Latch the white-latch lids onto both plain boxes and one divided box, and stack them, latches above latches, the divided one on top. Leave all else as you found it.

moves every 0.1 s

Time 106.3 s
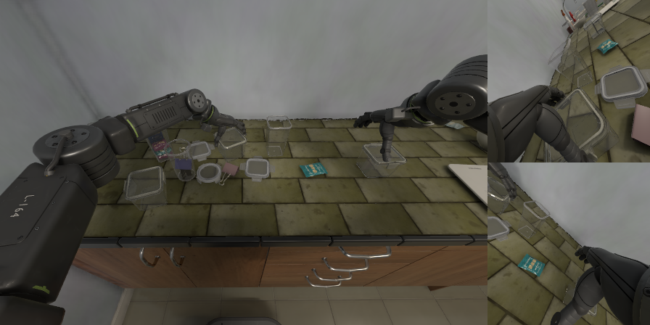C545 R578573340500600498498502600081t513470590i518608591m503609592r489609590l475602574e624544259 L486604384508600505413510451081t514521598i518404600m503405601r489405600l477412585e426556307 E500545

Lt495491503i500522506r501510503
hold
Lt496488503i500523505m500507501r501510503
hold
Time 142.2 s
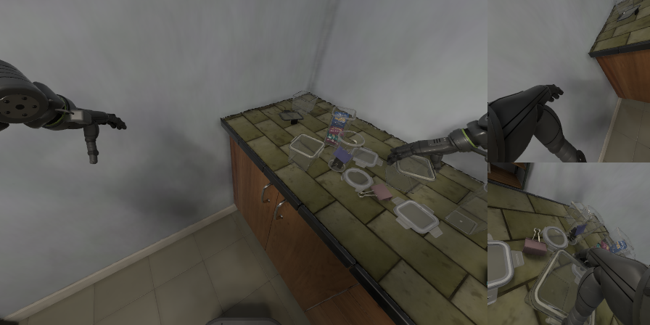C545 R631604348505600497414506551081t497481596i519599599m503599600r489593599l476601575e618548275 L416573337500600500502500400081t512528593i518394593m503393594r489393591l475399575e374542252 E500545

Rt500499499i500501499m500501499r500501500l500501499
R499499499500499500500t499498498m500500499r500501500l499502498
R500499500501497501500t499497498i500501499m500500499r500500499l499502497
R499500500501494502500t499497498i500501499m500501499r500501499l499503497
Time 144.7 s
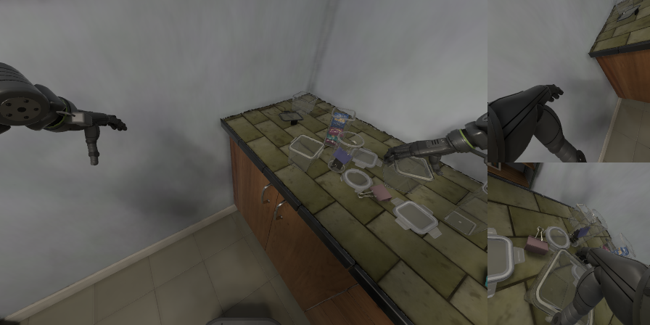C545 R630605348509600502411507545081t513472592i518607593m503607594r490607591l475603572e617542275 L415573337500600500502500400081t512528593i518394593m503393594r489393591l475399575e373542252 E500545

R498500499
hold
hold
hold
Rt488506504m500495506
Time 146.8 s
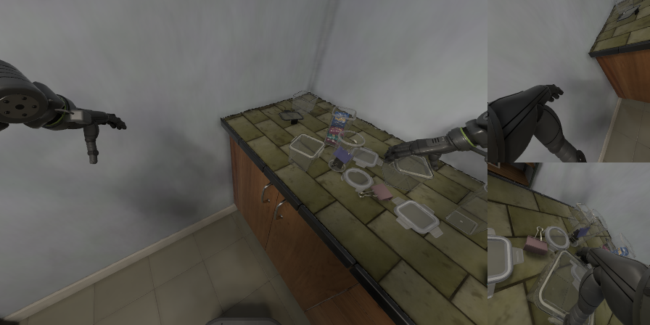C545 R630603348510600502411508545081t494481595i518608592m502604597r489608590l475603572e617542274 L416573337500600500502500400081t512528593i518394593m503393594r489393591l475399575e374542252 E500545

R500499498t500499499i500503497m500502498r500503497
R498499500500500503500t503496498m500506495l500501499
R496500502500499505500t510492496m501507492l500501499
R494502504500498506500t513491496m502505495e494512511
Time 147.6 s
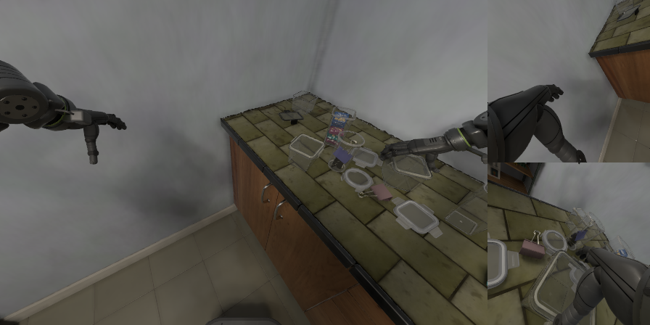C545 R628604350502600501410501543081t510469588i518610590m503611590r489611588l474606569e616547278 L415573337500600500502500400081t512528593i518394593m503393594r489393591l475399575e374542252 E500545

Rt507499499
hold
hold
R499499499501500501500t502499500
R497497499t502499500
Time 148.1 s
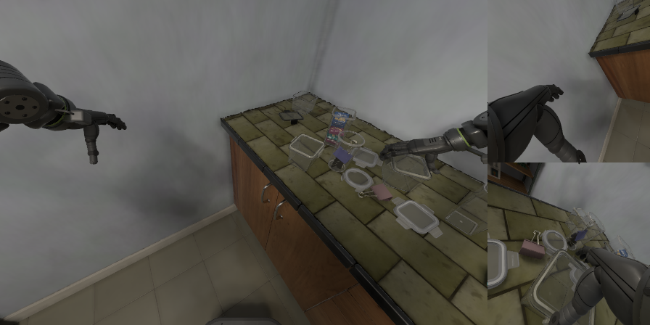C545 R628604350502600501410501543081t515468588i518610590m503611590r489611588l474606569e616548278 L415573337500600500502500400081t512528593i518394593m503393594r489393591l475399575e374542252 E500545

R495496499501499502500t501500500
R494496499501499502500
R495499499501499502500t499500500e501506497
R497503499501500502500t498500500
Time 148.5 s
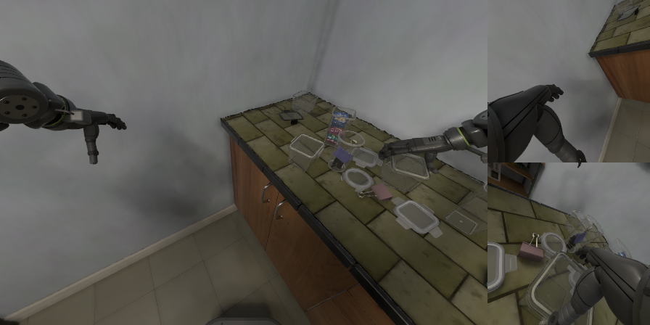C545 R626603350500600502409499542081t516468588i518610590m503611590r489611588l474606569e616548277 L415573337500600500502500400081t512528593i518394593m503393594r489393591l475399575e373542252 E500545

R499506499501500502500t497500500
R500506498t497500500
R499506499
hold
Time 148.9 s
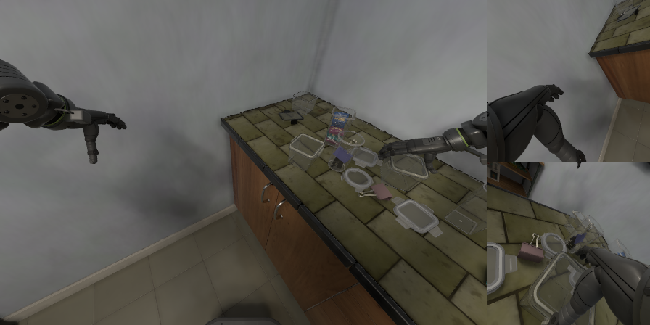C545 R626604350499600503409498542081t514468588i518610590m503611590r489611588l474606569e617549277 L416572337500600500502500400081t512528593i518394593m503393594r489393591l475399575e374542252 E500545

Rt498501500
hold
Rt497501501
hold
R499506499
R499509499
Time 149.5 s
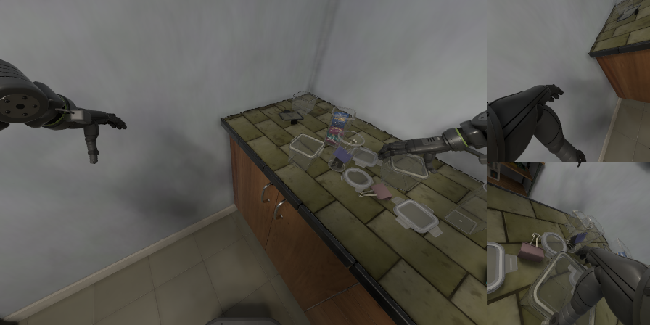C545 R626604351500600503409499542081t513468588i518610590m503611590r489611588l474606569e617549278 L416572337500600500502500400081t512528593i518394593m503393594r489393591l475399575e374542253 E500545

R499510500t497502501
R499510500
hold
Rt497502502
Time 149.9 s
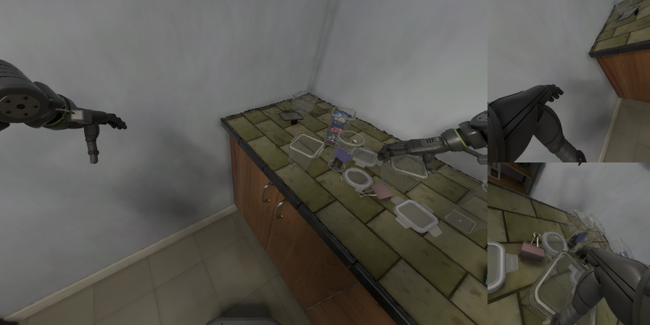C545 R626604351501600502409500542081t513468588i518610590m503611590r489611588l474606569e617549278 L416572337500600500502500400081t513528593i518394593m503393594r489393591l475399575e374542253 E500545

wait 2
Ri501495506m500495507r499495506
Ri501494506m500491507r499488508
Ri501485508m499487506r499485508
Ri501484508m500484506r500484507
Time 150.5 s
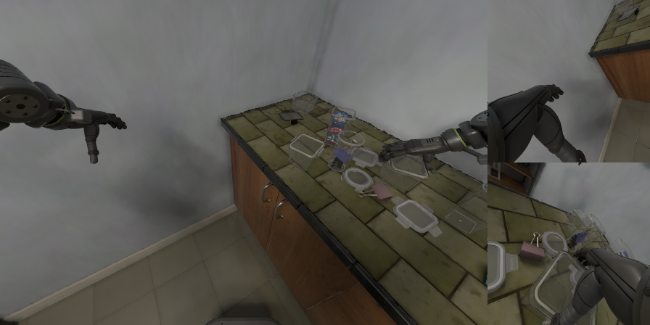C545 R626604351501600502409500543081t513468588i518605595m503605596r488603594l474606569e617549278 L416572337500600500502500400081t512528593i518394593m503393594r489393591l475399575e374542253 E500545

Ri500484507m500486505r500484505
Ri500485504m500488504r500484504
Ri499483504m500488503r500483503
Ri499483503m500487503r500483502
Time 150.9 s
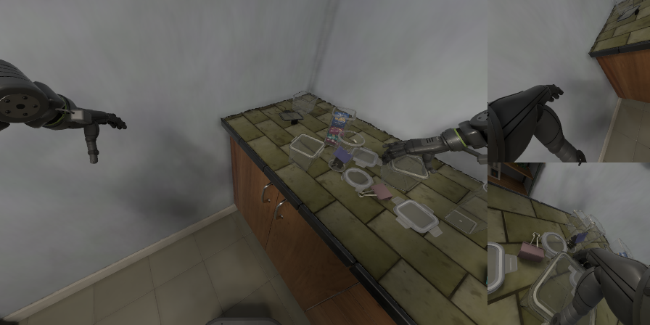C545 R626604351501600502409500542081t513468588i519590601m503591601r488589599l474606569e617549278 L416573337500600500502500400081t512528593i518394593m503393594r489393591l475399575e374542253 E500545

Ri498483502m500486502r501483502
Ri498483502m500486501r501484501
Ri498483502m501485501r502484501
Rm501484500r502484501
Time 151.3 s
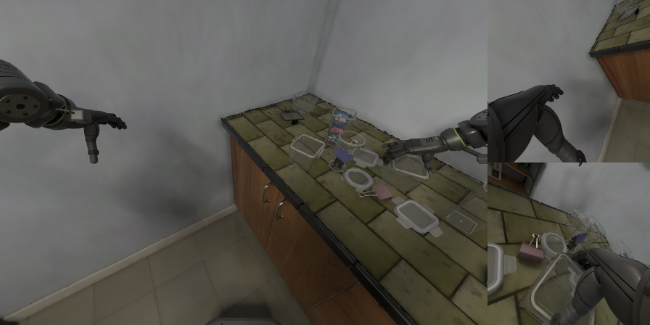C545 R626604351501600502409500542081t514468587i519585602m503586603r488585600l474606569e617549278 L416573337500600500502500400081t512528593i518394593m503393594r489393591l475399575e375542253 E500545

hold
hold
R504509498t498501501i500494501m500494501r501493501
R504506498501501503500t500500499i500501500m500501500r500501500
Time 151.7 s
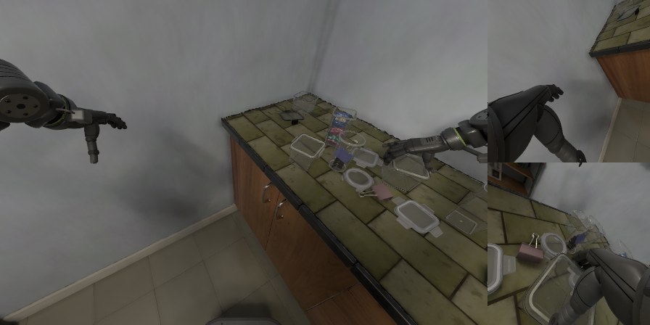C545 R626603351501600502409500542081t514467588i519584603m503584603r488583600l474606569e617549278 L416573337500600500502500400081t512528593i518394593m503393594r489393591l475399575e375542253 E500545

R503502498501501502500t500500499i500501500m500501500r500501500
R502499498t499500500i499501500m500501500r500501500
R501496498500500501500t499499500i499500500m500501500r500501500
R501494498t500499500i500501500m500501500r500501500
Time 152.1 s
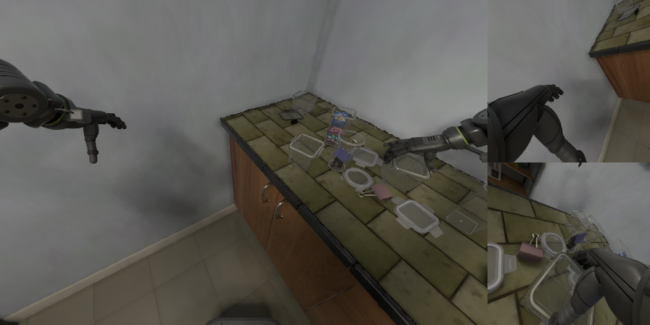C545 R626603350501600502409500542081t515468589i519588602m503588603r488587600l474606569e617548276 L415572337500600500502500400081t512528593i518394593m503393594r489393591l475399575e373542252 E500545

R501494498500502500500t498500500i499505501m500511498r501508499
R501495498500504499500t497500499i499516493m500519491r501516494
R502497498500505498500t498500500i499517491m501516492r501518491
R503497499500506498500i499514489m501511492
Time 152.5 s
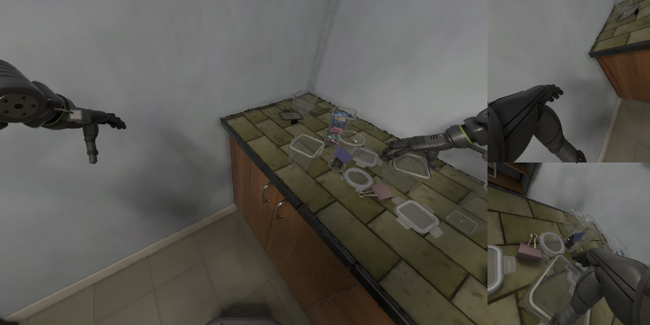C545 R627601350502600502411501546081t512468589i518602598m503605596r489603594l474606569e618547275 L415572337500600500502500400081t512528593i518394593m503393594r489393591l475399575e374542252 E500545

R503498499500507498500i500508492m500505496r500509494
R503498499500507498500r500504497
Ri500501498
R501498499500502499500
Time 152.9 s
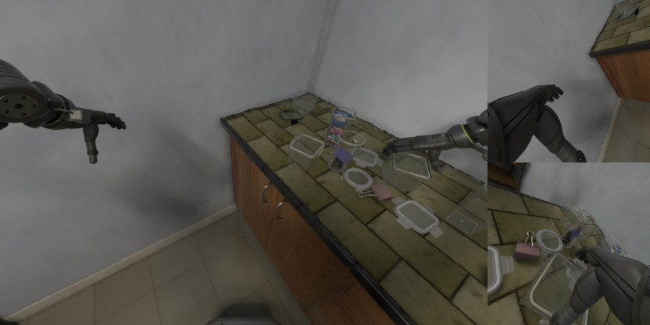C545 R628601350504600501415503552081t513468589i518608591m503608593r489609590l474606569e619546273 L415572337500600500502500400081t512528593i518394593m503393594r489393591l475399575e373542252 E500545

R500499499
hold
hold
R501502499499500500500t500505504i500495503m500496503r500496503l501496505
R502505498498500501500
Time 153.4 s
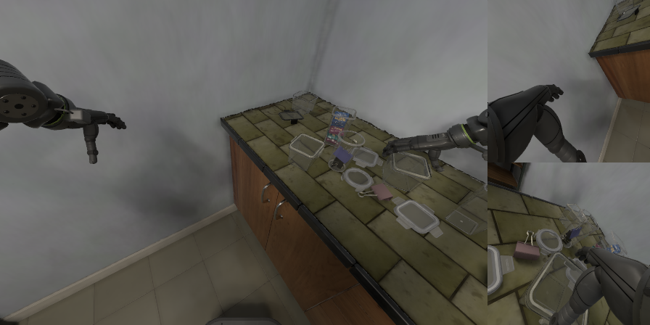C545 R628601350505600501415504552081t513469590i518607592m503608593r489608590l474605570e619547273 L415572337500600500502500400081t512528593i518394593m503393594r489393591l475399575e374542252 E500545

R503507498497499501500i500496503l501497504
R503507499t500503502l501498503
R502505499i500502500
Rt500502501i500499500m500498501
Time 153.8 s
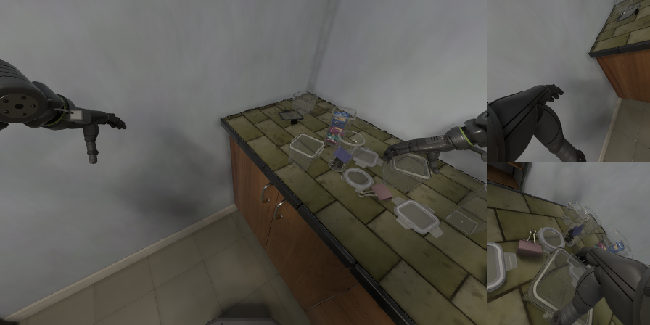C545 R629604350504600498414504551081t513474593i517604595m503604596r489605592l475601575e617548276 L415572337500600500502500400081t512528593i518394593m503393594r489393591l475399575e374542252 E500545

R500500498t500499500i500500501m500500501
Rt500502502i500497502m500499501r500496503l501497503
Rt500504502i500497502r500494504l501495505
Rt500501501i501500500m500500499r501500500l500500499
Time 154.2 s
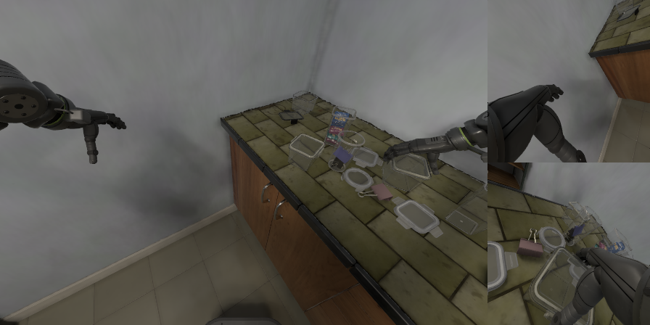C545 R629604350504600498414504551081t513475595i517603595m503604597r489603594l476600576e617548276 L415572337500600500502500400081t512528593i518394593m503393594r489393591l475399575e374542252 E500545

Rt490503502i502496503m500495504r500496504
R499500499500500501500t491509505i501496503m500491504r499489504
Rt493508504r499489504
Rt501506504i499496503m500489503r500489504
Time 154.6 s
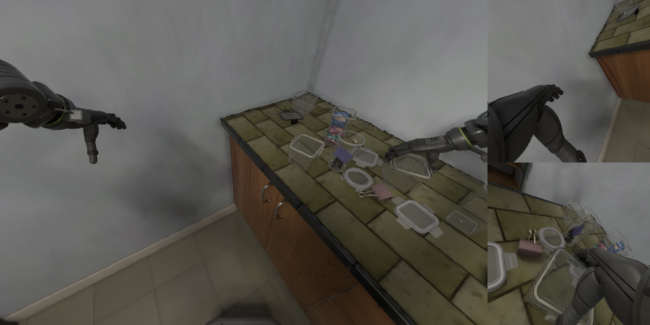C545 R629604350503600498414504551081t505477596i519601597m503598600r489595598l476598577e617548276 L416572337500600500502500400081t512528593i518394593m503393594r489393591l475399575e374542252 E500545

R500500499t504506504i498498502m500489503r500489503
Rm500489502
Ri498497501m501489502r499490502
Ri499496502r500493502
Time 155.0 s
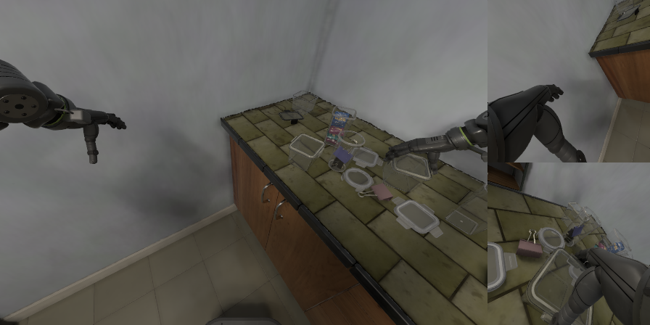C545 R629603350503600498414504551081t510476597i517602598m502596601r488592599l476599577e617548276 L416572337500600500502500400081t512528593i518394593m503393594r489393591l475399575e374542252 E500545

hold
hold
Rl500501499
R500500498
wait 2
Rt496501500i502494504m501492505r501493503
Rt496505502i501491505m501489504r502484503
hold
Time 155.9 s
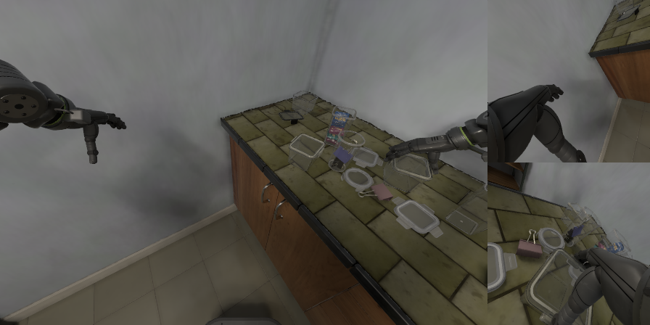C545 R629603350503600498414503551081t511475596i518601598m503595602r488591600l476599577e617548276 L416572337500600500502500400081t512528593i518394593m503393594r489393591l475399575e374542252 E500545

Rt498506503r501488502
Ri500494503
Rm501492502
Rm501491502
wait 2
Rt498503502i500497502m500495501r500495501
Rt499500500i500499500m500500501r500500501l500501500
R501501499t500499499i500501499m500501499r500501500l500501499
Rt500498498i500501499m500502498r500501500l500502498
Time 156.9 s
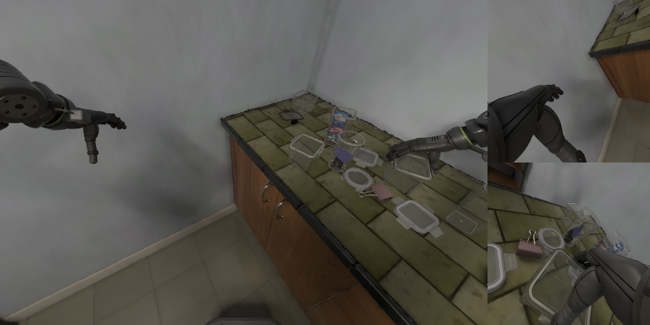C545 R629603350503600498414503551081t512473595i518602598m503595603r489590601l476599576e617548276 L416572337500600500502500400081t512528593i518394593m503393594r489393591l475399575e374542252 E500545

Ri500502499m500502498r500502500l499502498
Rt499497497i500504497m500503498r500503500l499502497
R500500498t499496496i500505495m500508495r500511495l498505494
Rt500495495i500509491m500511492r501515490l499504495
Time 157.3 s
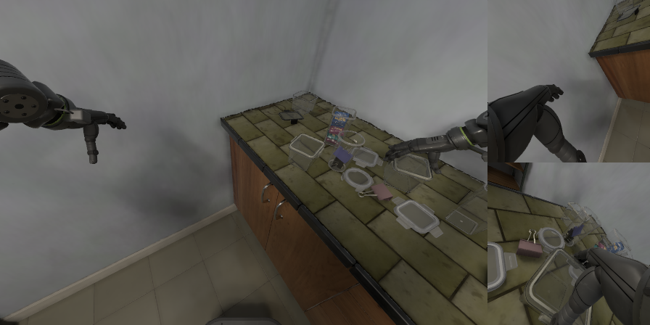C545 R629603350503600498414503551081t511470592i518605596m503600599r489597599l475603573e617548276 L415572337500600500502500400081t512528593i518394593m503393594r489393591l475399575e374542252 E500545

Rt499497496i500505492
Rt501500499i500504493r501508493
Rt501502501i500499499m501502498
Ri500499502l499502498
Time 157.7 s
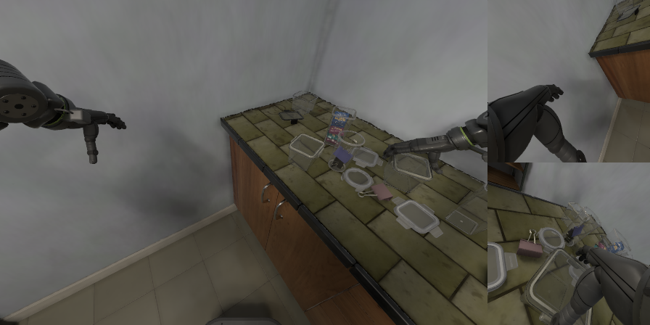C545 R629603350503600498414503551081t512470591i518609589m503607593r490608590l475604572e617548276 L415572337500600500502500400081t512528593i518394593m503393594r489393591l475399575e374542252 E500545

Rt499502501i500498503
Rt501501500l500500499
Rl501499502
hold
R500499498499500499500l500499502
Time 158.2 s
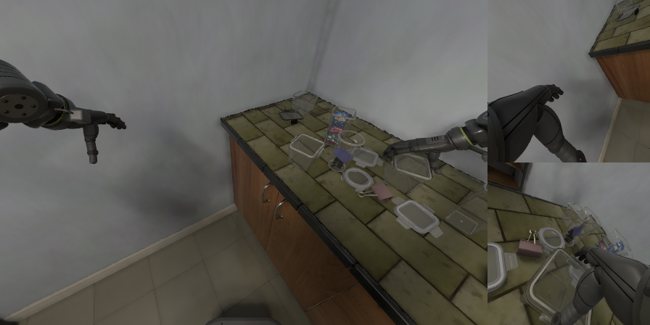C545 R629603350503600498414503551081t513471591i518608592m504607593r490608590l475604571e617548276 L415572337500600500502500400081t512528593i518394593m503393594r489393591l475399575e373542252 E500545

R501500497
R502500496499500498500
R502501496499500498500
R502501496499500498500
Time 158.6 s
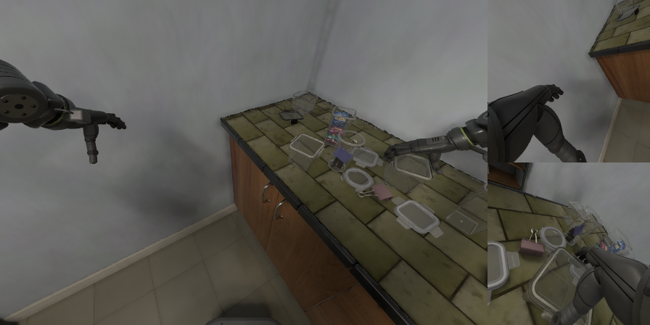C545 R630604349505600497414506551081t513471591i518608592m504607593r490608590l474603572e617548276 L415572337500600500502500400081t512528593i518394593m503393594r489393591l475399575e374542252 E500545

hold
hold
hold
Rt494502503i501495505m500495506r498495506
Rt488511508m500493506r499492506
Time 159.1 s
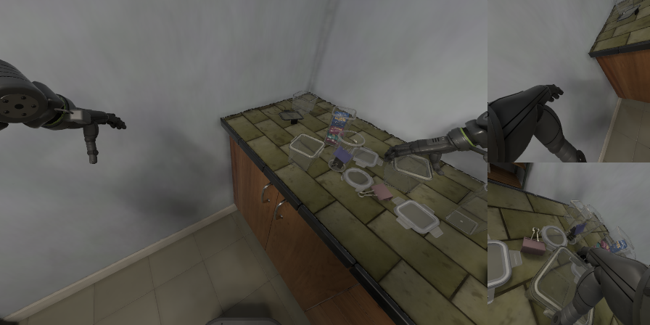C545 R630604349506600496414507551081t512472592i518607593m504607594r489608591l474603573e617548275 L415572337500600500502500400081t512528593i518394593m503393594r489393591l475399575e374542252 E500545

Rt488520511i501487507m499489506r499485507
Rt491520508i501497503m500486505r500485506
Rt493524505i499494504m500486504r500485505
Rt494524505i499494504m500485503r501485504
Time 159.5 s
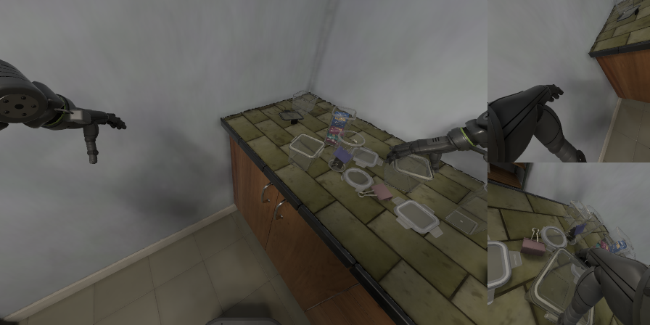C545 R630604349506600496414507551081t501479597i519604596m503599599r488596597l474603573e617548276 L416572337500600500502500400081t512528593i518394593m503393594r489393591l475399575e374542252 E500545

Rm499484503r501485504
Rt498522506r501484504
Rt500522507i499495503m499484503
Rr500485503
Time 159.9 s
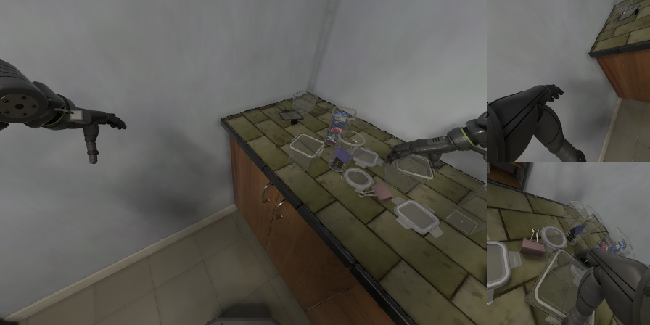C545 R630604349505600497414506551081t498481596i519602597m503597600r489593598l474603573e617548276 L416572337500600500502500400081t512528593i518394593m503393594r489393591l475399575e374542252 E500545

Rt500523508r500487503
hold
hold
R500491499
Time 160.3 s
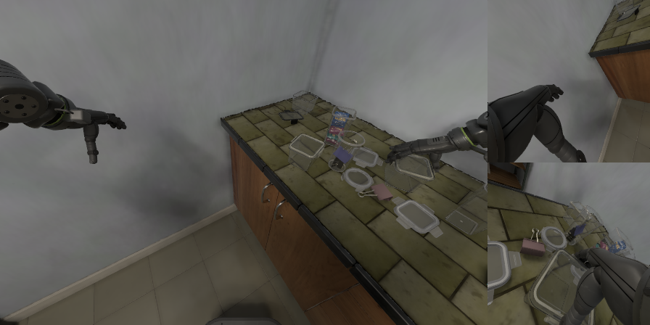C545 R630603349505600497414506551081t499479596i518602598m502596601r488593599l474603573e617548276 L416572337500600500502500400081t512528593i518394593m503393594r489393591l475399575e374542252 E500545

R499479499
R495461501
R490448502e495471500
R483440504500501500500e492464503
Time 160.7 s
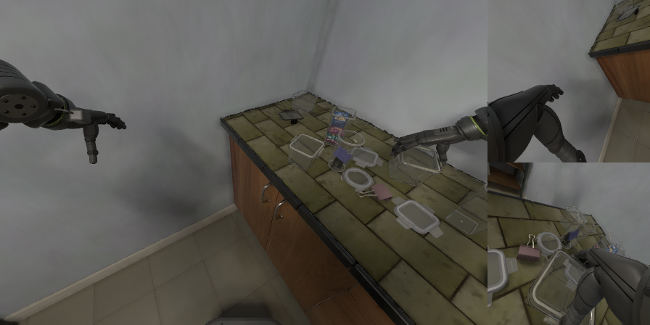C545 R629593349505600496414507551081t500479596i518601598m502596601r488592599l474603573e617543274 L415572337500600500502500400081t512528593i518394593m503393594r489393591l475399575e373542252 E500545

R477439506500502500500e489460502
R469444509500503500500e490468501
R461451512500504500500e492477501
R453460514500505501500e495488502
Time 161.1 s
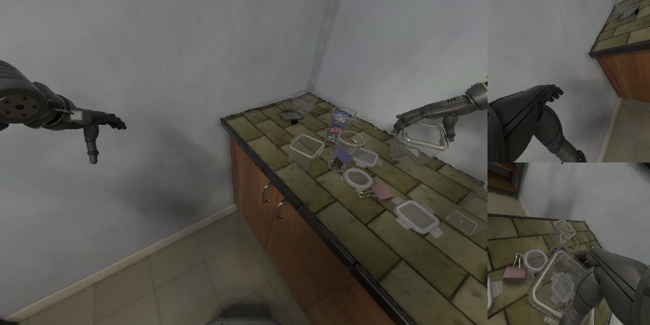C545 R621576352506600496415507553081t500479596i518601598m502596601r488592599l474603573e614532274 L416573337500600500502500400081t512528593i518394593m503393594r489393591l475399575e374542252 E500545

R447468516500505501500e495494505
R443476518500505501500
R441483519500505500500
R439489520500505500500
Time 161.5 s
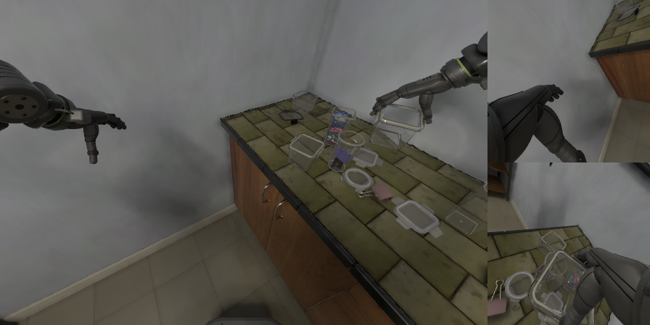C545 R601565359505600495419507559081t500479596i518601598m502596601r488592599l474603573e612529276 L415572337500600500502500400081t512528593i518394593m503393594r489393591l475399575e373542252 E500545

R439493520501506501500
R440496519501506501500
R441499518501505501500
R443502518500505501500
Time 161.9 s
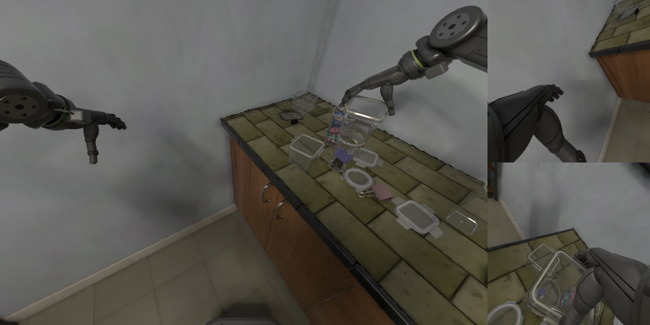C545 R580564366505600495423507564081t500479596i518601598m502596601r488592599l474603573e606526282 L416573337500600500502500400081t512528593i518394593m503393594r489393591l475399575e374542252 E500545

R445505518500505500500
R448509517500505500500
R452514515501504500500
R461521512501504501500
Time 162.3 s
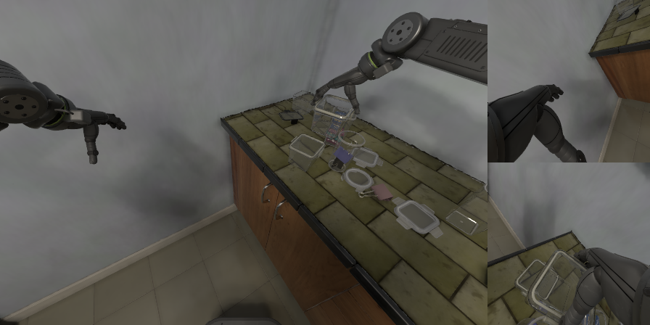C545 R562566372505600494427507568081t500479596i518601598m502596601r488592599l474603573e599525289 L416573337500600500502500400081t512528593i518394593m503393594r489393591l475399575e374542251 E500545

R470526508
R482526505
R492522502
R498514500
